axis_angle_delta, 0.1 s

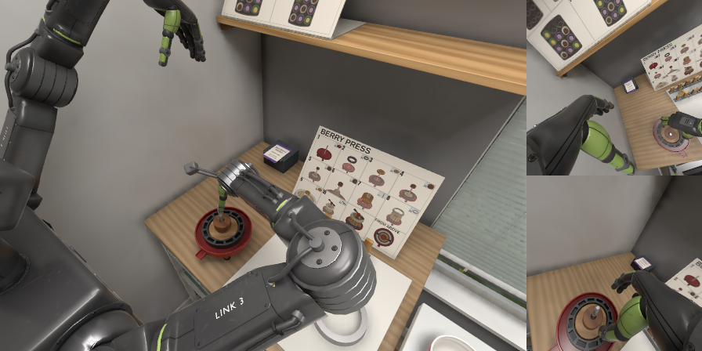R 448 -18 1084, -14 26 -96, 87 49 1, 70, tips 15 4 125, 24 90 125, 7 89 125, -10 40 66, -21 39 59. L 499 92 1440, -22 -3 -97, -97 -9 22, 96, tips 15 12 123, 21 -106 124, 4 -106 125, -13 -107 122, -28 -104 102. Base. Camera 107 -417 1651, 58 43 -69, 58 -81 -2

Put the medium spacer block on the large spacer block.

right position: 0.9 -2.8 -0.6; rotation: -0.86 -0.49 -0.12 4.1; gripper: 7.0; thumb: 0.0 0.0 0.0; index: 0.0 0.1 0.1; middle: 0.0 0.0 0.0; ring: 0.0 0.0 0.0; little: 0.0 0.0 0.0
left position: 0.0 0.0 0.0; rotation: -0.85 0.51 -0.11 0.1
base: 0.0 0.0 0.0
